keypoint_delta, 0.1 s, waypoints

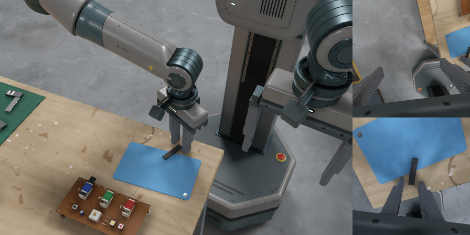R 14 720 529, 0 100 0, -66 0 75, 32. L 190 487 325, 0 100 0, -87 0 50, 128. Camera 734, 0 76 65, 100 0 0

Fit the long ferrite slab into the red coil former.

R500500500479500524521500476 L500500500500500500500500500
